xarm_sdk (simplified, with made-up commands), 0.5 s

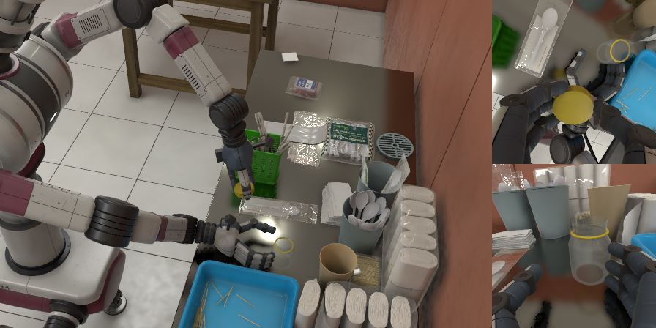R 745 -4 37, 99 9 -11, 9 -100 0, 78, tips 0 -49 145, 23 49 147, 0 47 146, -23 47 146. L 660 54 183, 23 -8 -97, 38 -91 17, 44, tips 0 31 144, 23 -16 146, 0 -30 146, -23 -22 147. Camera 802 -920 1272, -10 69 -72, 98 19 5
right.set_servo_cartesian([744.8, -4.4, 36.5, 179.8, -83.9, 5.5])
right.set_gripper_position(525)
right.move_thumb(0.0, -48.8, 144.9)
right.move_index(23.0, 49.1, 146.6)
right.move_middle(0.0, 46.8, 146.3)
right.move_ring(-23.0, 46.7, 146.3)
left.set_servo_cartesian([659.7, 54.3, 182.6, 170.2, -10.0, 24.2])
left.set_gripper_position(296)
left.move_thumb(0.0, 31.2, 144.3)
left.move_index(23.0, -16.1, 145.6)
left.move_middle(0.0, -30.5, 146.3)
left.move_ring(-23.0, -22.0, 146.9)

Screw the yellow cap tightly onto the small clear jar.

right.set_servo_cartesian([783.0, -13.7, 36.9, 179.7, -83.9, -2.0])
right.set_gripper_position(437)
right.move_thumb(0.0, -45.0, 144.6)
right.move_index(23.0, 49.6, 146.4)
right.move_middle(0.0, 37.4, 146.3)
right.move_ring(-23.0, 37.1, 146.3)
left.set_servo_cartesian([659.8, 54.4, 182.5, 170.2, -10.0, 24.2])
left.set_gripper_position(199)
left.move_thumb(0.0, 8.7, 137.3)
left.move_index(23.0, -7.9, 143.1)
left.move_middle(0.0, -17.9, 143.5)
left.move_ring(-23.0, -5.9, 141.8)
